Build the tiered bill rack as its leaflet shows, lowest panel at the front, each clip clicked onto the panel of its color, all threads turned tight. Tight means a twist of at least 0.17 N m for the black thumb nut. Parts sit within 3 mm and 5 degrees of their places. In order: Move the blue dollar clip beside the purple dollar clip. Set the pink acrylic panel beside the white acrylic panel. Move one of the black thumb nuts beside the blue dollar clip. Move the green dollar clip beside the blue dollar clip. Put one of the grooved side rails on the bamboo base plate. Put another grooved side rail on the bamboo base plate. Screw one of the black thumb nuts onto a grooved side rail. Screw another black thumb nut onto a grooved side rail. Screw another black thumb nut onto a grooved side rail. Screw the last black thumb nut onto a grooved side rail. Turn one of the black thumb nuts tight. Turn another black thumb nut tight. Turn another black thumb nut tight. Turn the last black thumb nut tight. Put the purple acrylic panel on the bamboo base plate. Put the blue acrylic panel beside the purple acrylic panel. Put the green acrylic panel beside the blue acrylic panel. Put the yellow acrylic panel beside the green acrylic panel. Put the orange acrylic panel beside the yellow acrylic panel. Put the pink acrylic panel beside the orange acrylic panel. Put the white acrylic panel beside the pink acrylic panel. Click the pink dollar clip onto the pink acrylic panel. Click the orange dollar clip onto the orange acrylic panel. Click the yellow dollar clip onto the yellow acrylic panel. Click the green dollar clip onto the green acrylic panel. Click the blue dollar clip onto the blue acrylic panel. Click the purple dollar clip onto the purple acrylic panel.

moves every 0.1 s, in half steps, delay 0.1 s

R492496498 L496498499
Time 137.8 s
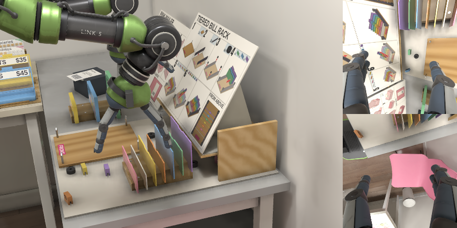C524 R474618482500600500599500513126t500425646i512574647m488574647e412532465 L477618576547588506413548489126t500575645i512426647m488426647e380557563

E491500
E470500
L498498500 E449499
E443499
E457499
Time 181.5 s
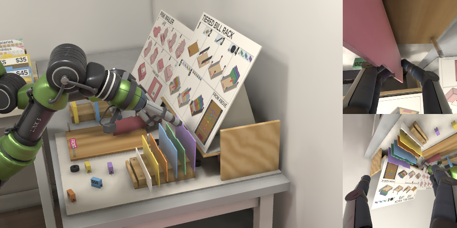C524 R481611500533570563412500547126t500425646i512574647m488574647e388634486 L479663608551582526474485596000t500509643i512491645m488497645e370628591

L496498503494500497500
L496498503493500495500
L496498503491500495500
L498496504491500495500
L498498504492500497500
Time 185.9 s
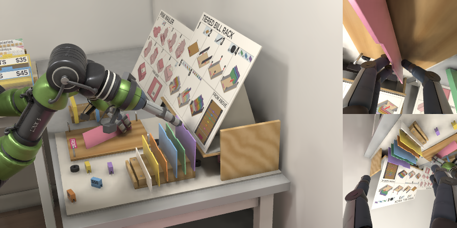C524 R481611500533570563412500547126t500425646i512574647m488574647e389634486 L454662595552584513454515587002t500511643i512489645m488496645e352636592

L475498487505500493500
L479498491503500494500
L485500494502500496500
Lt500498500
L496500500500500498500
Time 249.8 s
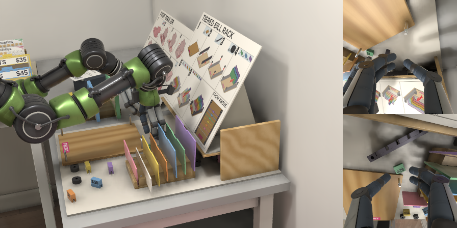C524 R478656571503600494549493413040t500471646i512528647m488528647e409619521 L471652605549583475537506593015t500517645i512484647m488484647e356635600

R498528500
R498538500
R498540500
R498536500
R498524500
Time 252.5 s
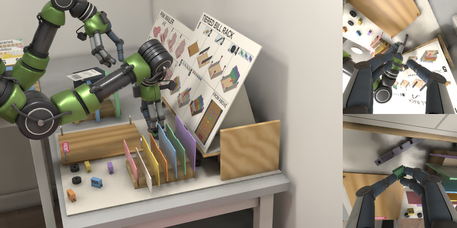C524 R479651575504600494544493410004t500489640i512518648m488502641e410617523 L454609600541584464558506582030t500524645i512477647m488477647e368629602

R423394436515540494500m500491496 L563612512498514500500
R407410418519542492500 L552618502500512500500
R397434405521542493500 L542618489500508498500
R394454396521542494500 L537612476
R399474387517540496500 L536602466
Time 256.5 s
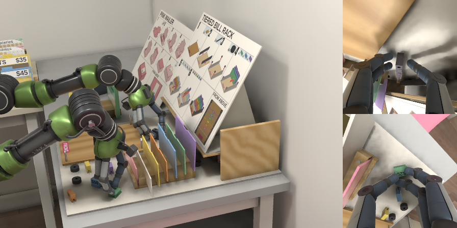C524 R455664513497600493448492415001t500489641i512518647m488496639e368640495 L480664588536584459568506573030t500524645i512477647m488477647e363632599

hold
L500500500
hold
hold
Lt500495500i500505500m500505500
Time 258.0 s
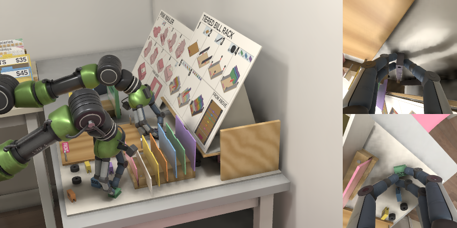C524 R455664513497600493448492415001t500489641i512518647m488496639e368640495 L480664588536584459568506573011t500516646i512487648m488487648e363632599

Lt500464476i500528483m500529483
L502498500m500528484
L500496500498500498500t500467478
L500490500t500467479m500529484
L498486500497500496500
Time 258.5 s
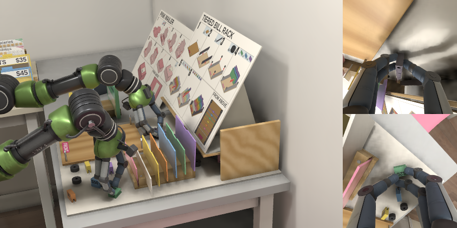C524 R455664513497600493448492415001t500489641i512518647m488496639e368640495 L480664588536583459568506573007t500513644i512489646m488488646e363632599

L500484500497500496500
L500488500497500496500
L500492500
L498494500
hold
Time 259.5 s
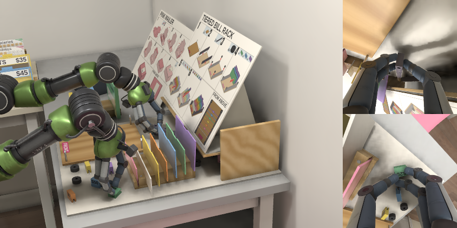C524 R455664513497600493448492415001t500489641i512518647m488496639e368640495 L480662589538582457568507573007t500512644i512488646m488488647e363632600

R496514498t500503498i500488495m500512504 L499478506494494497500
R496508500t500488503i500504499m500526507 L500470520492486499500
R496500501502500500500t500482504i500510500m500527507 L500470532492478499500
R495482511499498492500t500481504i500514501m500524504 L501478544494472499500
R493466527494496483500t500485503i500513501 L498486548498468500500t500468480m500529483
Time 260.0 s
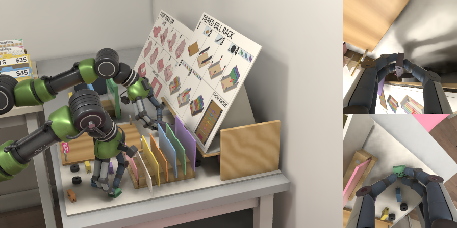C524 R455664513497600493448493415025t500478644i512522646m488518646e368640495 L481657592543579457561510578007t500512644i512488646m488488647e362632601

R489452553486494468500t500495501i500505501 L498494550500466500500
R485448577479492455500t500501500i500501500 L498496550500466498500
R482450599473488440500i500498500 L500498550500466498500
R480454610468486432500 L500498550500466498500
R479458618467484427500 L500498550500466500500
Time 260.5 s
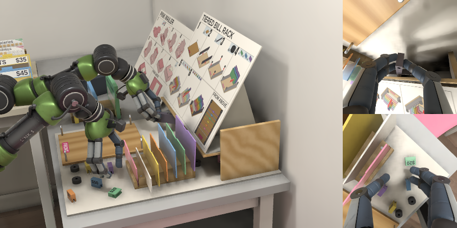C524 R453654527527594480452495413041t500470646i512529647m488528646e357641495 L481656604552579469540510591007t500513644i512489646m488488647e362632601

R481460619467484427500 L500498548500466500500
R483464609470486432500 L500498546500468500500
R485468593475488441500 L501498542500470498500
R488476569481490455500 L500500534500476498500
R490484547488492470500 L499500522500482498500
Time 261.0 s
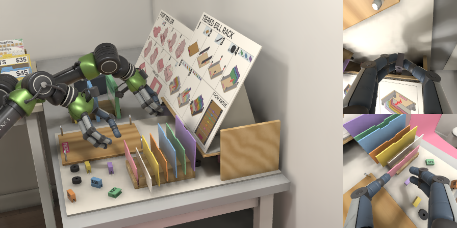C524 R451646550570563466459497409041t500471645i512528647m488528646e353641492 L482656614558579482516510598007t500513644i512489646m488488647e363632602

R495490524494496483500 L499500512
R497496510
hold
hold
hold
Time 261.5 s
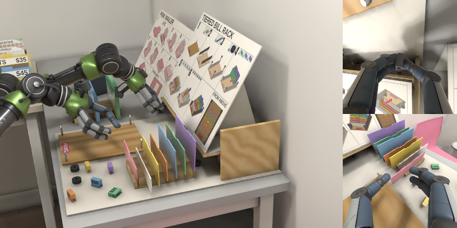C524 R451644555577554466461497408041t500471645i512528647m488528646e353641492 L482656617560579486511510599007t500513644i512489646m488488647e363632602

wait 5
L498504500
L498510500500500500500
L496522500t500469481m500530482
L496528500
L496532500502500500500
L498530500
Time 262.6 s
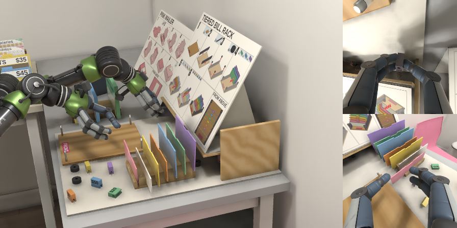C524 R451644555577554466461497408041t500471645i512528647m488528646e353641491 L482660617559579485511510599007t500513644i512489646m488489646e362632602

L504520502500506500500
L509510505500512500500
L521500513500524500500
L528498520500532500500
L526498521500536500500
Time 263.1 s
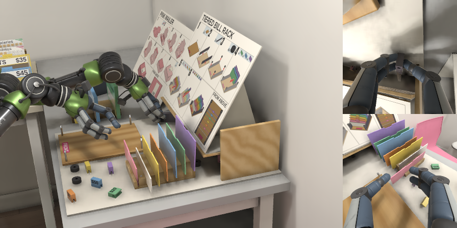C524 R451644555577554466461497408041t500471645i512528647m488528646e353641491 L484664618557580481520510598007t500513644i512489646m488489646e365631604

L518496518500536498500
L508498513500536498500
L501496510500534498500
L497496506500534498500
L494498503500534498500
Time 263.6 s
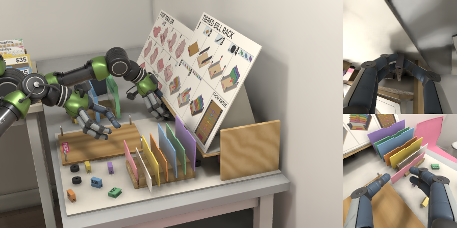C524 R451644555577554466461497408041t500471645i512528647m488528646e353641491 L488664621550580467543510590007t500513644i512489646m488489646e367629608

L492498501500536498500
L490498501498538500500
L488496501498540500500
L488496503498538500500
L485498504500538498500
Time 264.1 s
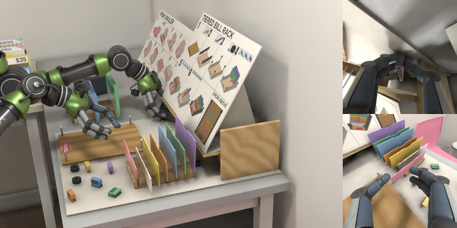C524 R451644555577554466461497408041t500471645i512528647m488528646e353641491 L486664621539580455566510575007t500512644i512488646m488489646e369628612

L483498510500534498500
L476498511500532500500
L472496515500528500500
L464496514498522500500
L458498515498516500500
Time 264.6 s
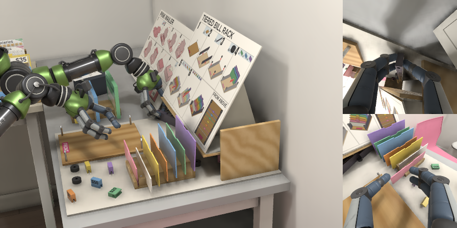C524 R451644555577554466461497408041t500471645i512528647m488528646e353641491 L482664623527580446583510556007t500512644i512488646m488489646e370626616

L454498513498512500500t500469482i500529484m500530482
L454498511500510500500
L459498503500512500500
L464498496500514500500
L473496487498518500500
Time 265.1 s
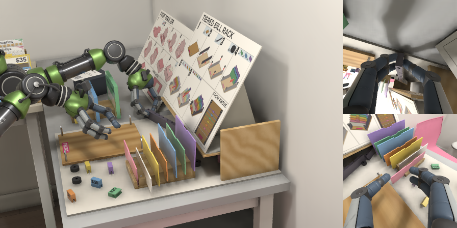C524 R450644555577554466461497408041t500471645i512528647m488528646e353641491 L472664625520580444588510546007t500513644i512488646m488488646e365629617

L480498483498518500500
L486498480498518500500
L488498482500514500500
L493498491
L496496500500502500500
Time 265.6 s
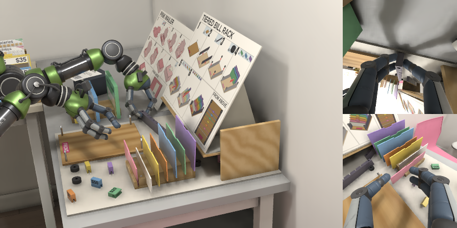C524 R451644555577554466461497408041t500471645i512528647m488528646e353641491 L468664622513580441593510535007t500513644i512488646m488489646e365629617

L501494506498496500500
L503486510498494500500
L503474508
L501462506500496498500
L505460507500494498500m500531481
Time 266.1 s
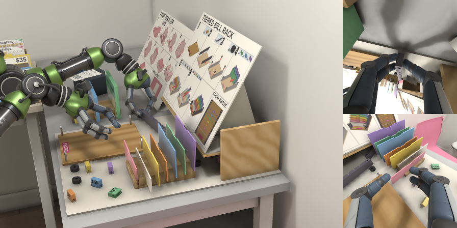C524 R451644555577554466461497408041t500471645i512528647m488528646e353641491 L468662624514580441592511537007t500513644i512488646m488489646e365629617

L511464509498490498500
L522476519498482500500
L531486526498474500500
L536494533500468500500
L536496533500466498500
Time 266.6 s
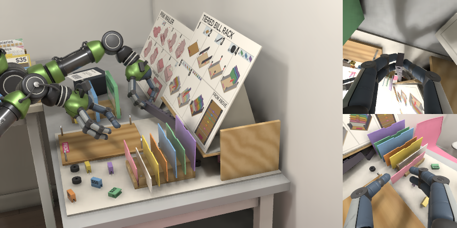C524 R451644555577554466461497408041t500471645i512528647m488528646e353641491 L473656628522579443587510548007t500513644i512488646m488489646e368627618

L531498528500470498500
L524498521500476498500
L515498512
L505498505500494500500
hold
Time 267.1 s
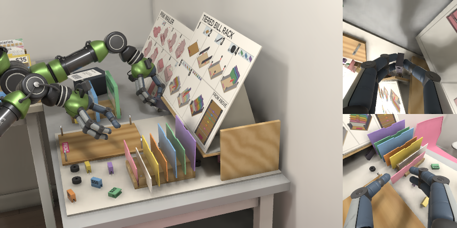C524 R451644555577554466461497408041t500471645i512528647m488528646e353641491 L479656633532579448577510563007t500513644i512488646m488489646e369626619

hold
hold
Lt500470483
hold
L496496500
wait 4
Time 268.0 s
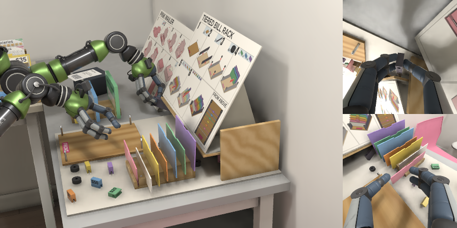C524 R451644555577554466461497408041t500471645i512528647m488528646e353641491 L479656633532580448577510563007t500513644i512488646m488489646e369626619

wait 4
R498486498t500503500i500497500m500498500
R500472500t500505500i500495500m500496500
R509460505498500500500 L498498498
R523460513498502500500m500496500
R545476526496502498500t500507498i500495499m500495499
R566502538495504495500t500501500i500499500m500498500
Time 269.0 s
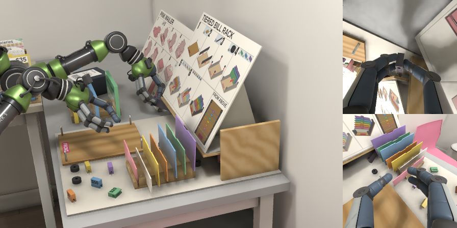C524 R453638557577553465460497408031t500475645i512523646m488524646e357641497 L479656633532580448577510563007t500513644i512488646m488489646e369626618

R585532549493504493500
R594552556493504491500m500501501 Lm500532480
R600564559493504491500
R599568561495504491500
R599568561495504493500
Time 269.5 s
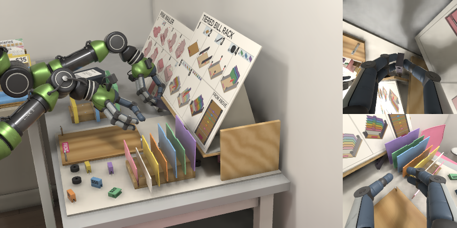C524 R473646568578547459457494410029t500477645i512522646m488523647e369638511 L479656633532580448577510563007t500513644i512488646m488489646e369626618

R598568558495504493500
R591560549495502493500
R580552540495502493500
R560538523
R541524511
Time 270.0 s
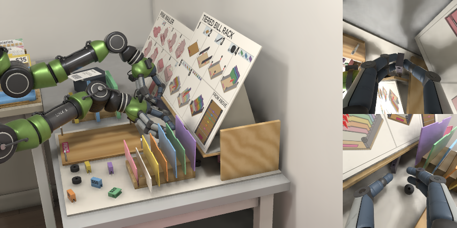C524 R491659578579541455454492412029t500477645i512522646m488523647e381632524 L479656633532580448577510563007t500513644i512488646m488489646e369627618

R524512501
R513506496
hold
hold
hold
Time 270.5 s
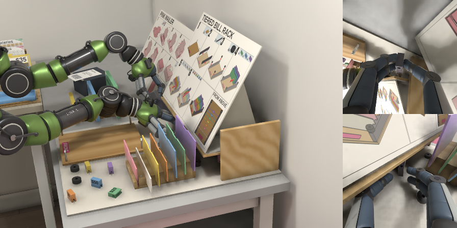C524 R498662580579540454453492412029t500477645i512522646m488523647e386629527 L479656633532580448577510563007t500513644i512488646m488489646e369627618

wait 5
R499496496
hold
hold
R498498498
Lt500471484i500529483m500532479
R500500496
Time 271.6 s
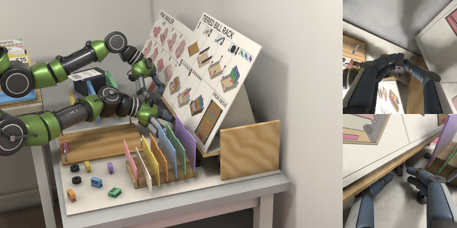C524 R498662579579541454454492412029t500477645i512522646m488523647e386630527 L479656633532579448577510563007t500513644i512488646m488489646e369627618

R505500493
R512502487500498498500
R516504482
R521506480
R521506480
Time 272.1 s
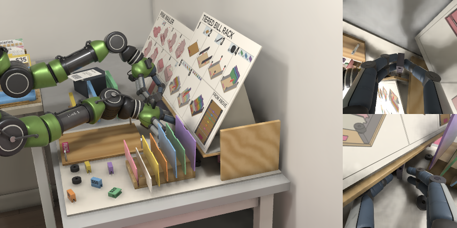C524 R500663577580540455454492411029t500476645i512522646m488523647e386630526 L479656633532579448577510563007t500514644i512489645m488489646e369627618

R520504482
R518504484 Lt500469483i500528485m500531480
R516504488
R511502489
R507500493
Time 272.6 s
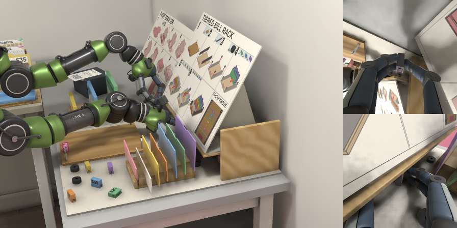C524 R505665574580540455454492411029t500476645i512522646m488523647e389629525 L479656633532580448577510563007t500514645i512489645m488489646e369627618

hold
hold
R498498498
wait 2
Rt500505500i500496500m500495500
hold
Ri500495500m500495500
Rt500505500i500495500m500495500
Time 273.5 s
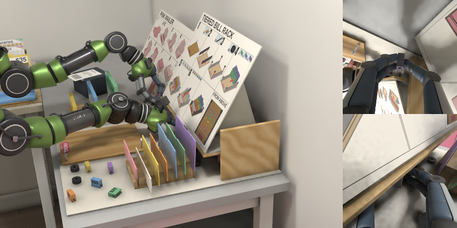C524 R505665574580540455454492411022t500480645i512519646m488520647e389629525 L479656633532580448577510563007t500514645i512489645m488489646e369627618

Rt500505500i500495500m500495500
Rt500505500i500495500m500495500
Rt500502500i500495500m500495500
Rt500499500i500500499m500495500
Rm500495500
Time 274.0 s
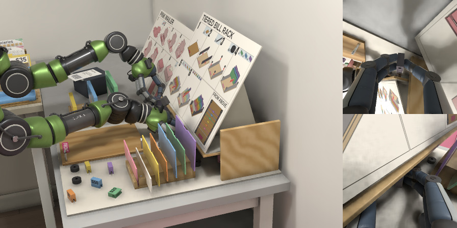C524 R505665574580540455454492411013t500485646i512515647m488514647e389629525 L479656633532579448577510563007t500514645i512489645m488489646e369627618

Ri500501500m500494500
Rt500508497i500495499m500495498
Rt500522490i500484494m500486493
Rt500534480i500474488m500476486
Rt500535477i500472485m500473483
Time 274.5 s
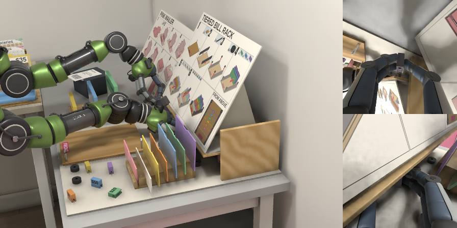C524 R505665574580540455454492411010t500486645i512514646m488510647e389629525 L479656633532580448577510563007t500514645i512489645m488489646e369627618

Rt500534478m500472484
R496496501t500532480
R491494505500498500500m500471483
R485490510500496500500i500472485
R476488515500494500500
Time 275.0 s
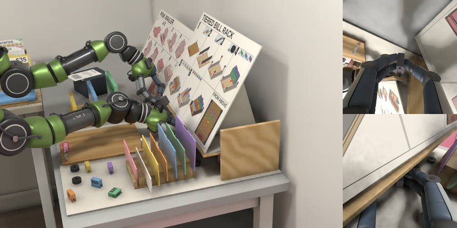C524 R505665574580540455454492411008t500488643i512514646m488511646e389629525 L479656633532580448577510563007t500514645i512489645m488489646e369627618

R469488520500492500500
R463488526500490500500
R458488527500488498500
R457486525500488498500
R457486521500488498500
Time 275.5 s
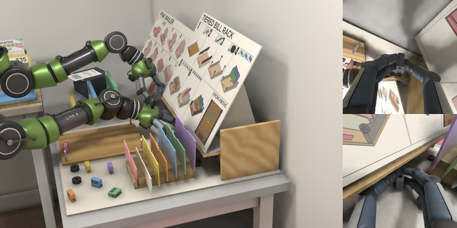C524 R497662580583540461461492408008t500488643i512514646m488511646e383632523 L479656633532579448577510563007t500514645i512489645m488489646e369627618

R461486519500488500500 Lt500468482i500527486
R470490512
R481492508498494500500t500530482i500471485
hold
hold
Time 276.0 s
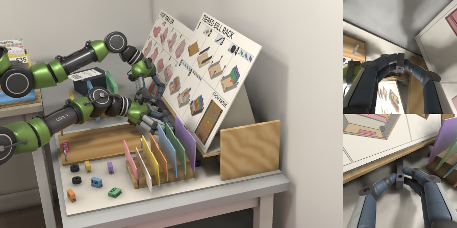C524 R491660583585540467467492406008t500488643i512514646m488511646e379634521 L479656633532579448577510563007t500514645i512489646m488489646e369627618

R498498500500500498500
hold
hold
hold
hold
hold
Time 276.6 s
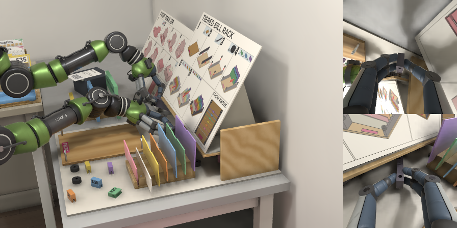C524 R491660584586540467468492406008t500488643i512514646m488511646e379634521 L479656633532579448577510563007t500514645i512489646m488489646e369627618

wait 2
Ri500471483m500470482
R494496497
R488496499500498498500
R474494501498494498500
R457492505495490495500
R441492507493486495500
R428490509493484493500
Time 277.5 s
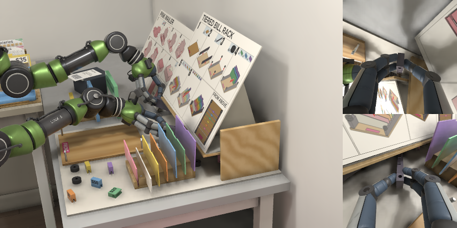C524 R485659585588538471472490404008t500488643i512514646m488511646e375636518 L479656633532579448577510563007t500514645i512489646m488489646e369627618

R417490506495482493500t500530483
R405492501495478493500
R396492495497474496500
R386494492498472498500
R380494489500472498500
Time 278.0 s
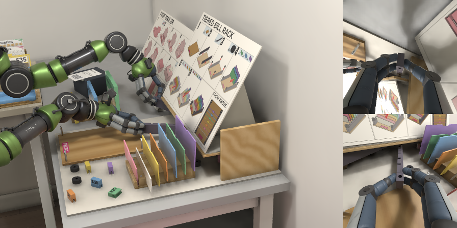C524 R464658586593534485489488401008t500488643i512514646m488511646e362640505 L479656633532579448577510563007t500514645i512489646m488489646e369627618

R379496487500474498500
R379498483500476498500
R379498481498478498500
R382502479498480498500
R386504478500482498500t500529484i500470483
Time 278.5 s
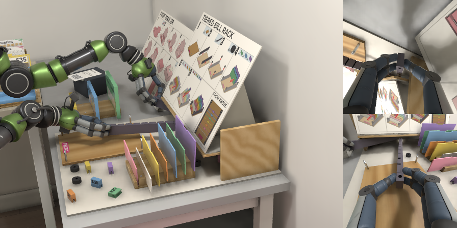C524 R437657583594533503507487401008t500488643i512514646m488511646e351641485 L479656633532579448577510563007t500514645i512489646m488489646e369626618

R396510479500484500500
R413514483500486500500
R437516488500490500500
R461518493
R480516496500498500500
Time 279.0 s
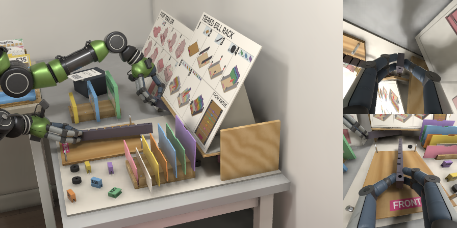C524 R421660580593534511516487402008t500487644i512513646m488510646e349639473 L479656633532580448577510563007t500514645i512489646m488489646e369626618

R492512499
R496508500
hold
hold
hold
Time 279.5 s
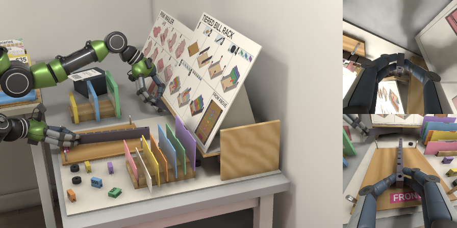C524 R419662580593534512517487402008t500487644i512513646m488510646e349638472 L479656633532580448577510563007t500514645i512489646m488489646e369626618

hold
hold
R498500500
Rt500529485i500470482
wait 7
R500500498500500500500t500518492i500480490m500481490
Rt500503499i500496499m500496499
Rt500499500i500501500m500501500
